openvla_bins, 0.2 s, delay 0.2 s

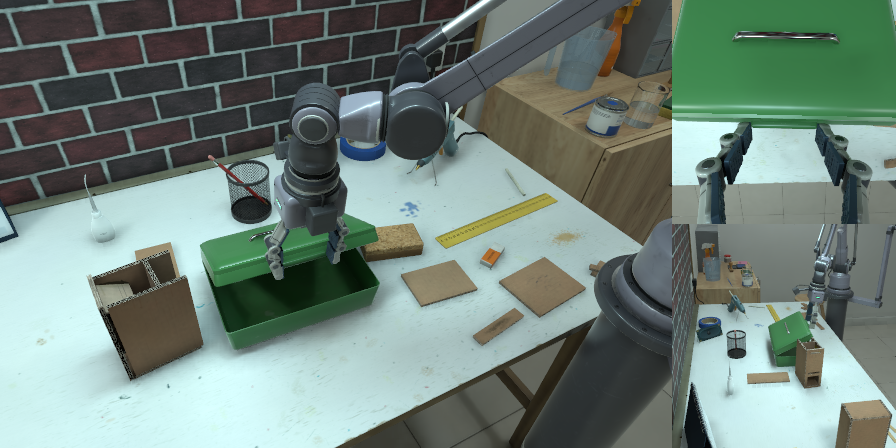R -42 49 665, -9 68 72, 91 -23 33, 70. Camera 617, 3 -76 -65

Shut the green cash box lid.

129 144 137 132 128 130 144
